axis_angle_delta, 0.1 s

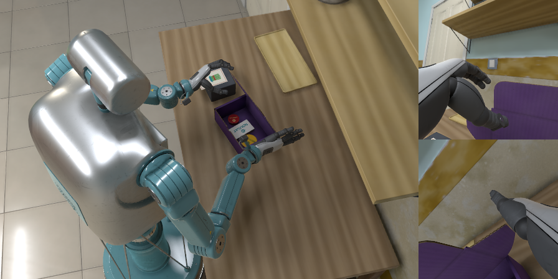R 543 -158 186, 75 65 -12, 64 -76 -12, 28, tips 56 104 74, 27 140 101, 4 153 102. L 527 66 244, 69 -63 -36, -69 -42 -59, 72, tips 15 -4 125, 21 -90 125, 4 -90 125. Base. Camera -193 -714 1543, 33 41 -85, 75 -66 -3

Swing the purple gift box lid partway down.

right position: 0.0 0.0 0.0; gripper: 2.8; thumb: -0.1 0.0 0.0; index: 0.1 0.2 -0.3; middle: 0.0 0.0 0.0
left position: 0.9 1.2 -1.0; rotation: -0.78 0.59 -0.21 9.3; gripper: 7.2; thumb: 0.0 0.0 0.0; index: 0.0 0.0 0.0; middle: 0.0 -0.1 0.0
base: 0.0 0.0 0.0
